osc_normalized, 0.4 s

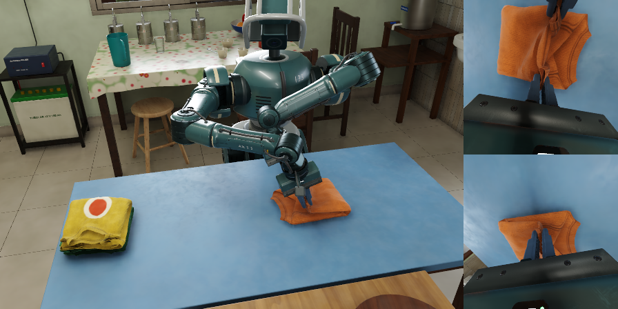R 496 -35 861, -9 31 -95, 0 -95 -31, 7. L 374 -36 863, 26 31 -92, 0 -95 -32, 6. Base. Camera 1356 -388 1578, -84 14 -52, 19 98 -4

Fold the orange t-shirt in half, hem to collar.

[0.000, -0.039, -0.052, 0.036, -0.007, 0.000, 0.86, 0.003, -0.043, -0.050, 0.038, -0.002, 0.002, 0.86, 0.000, 0.000, 0.000]
